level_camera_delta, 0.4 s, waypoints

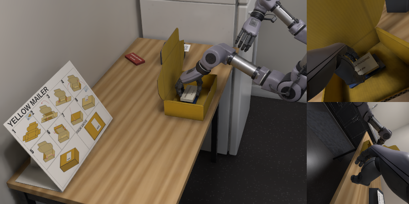R 388 854 1663, -39 92 3, -30 -10 -95, 37, tips 15 21 124, 23 73 125, 5 73 126, -13 74 122, -34 74 109. L 100 910 1378, 1 100 0, 94 -1 -35, 50, tips 15 -15 124, 24 -80 125, 5 -81 125, -14 -81 122, -34 -76 109. Base. Camera 1809, -4 57 82, 100 7 0

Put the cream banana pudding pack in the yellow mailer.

R500500500500500500501t500500500i500500500m500501500r500500500l500500500 L500515500500500500485t501488499i499507499m500504500r500503500l500500500
